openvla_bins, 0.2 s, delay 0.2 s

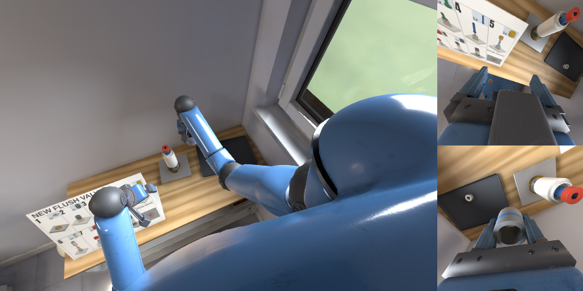R -133 -36 853, -2 52 85, -99 10 -9, 53. L -285 191 643, -8 24 97, 81 -55 20, 94. Base. Camera 949, 0 -55 -83

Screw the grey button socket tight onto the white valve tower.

96 127 110 128 115 108 134 128 128 128 128 128 128 255 128 128 128
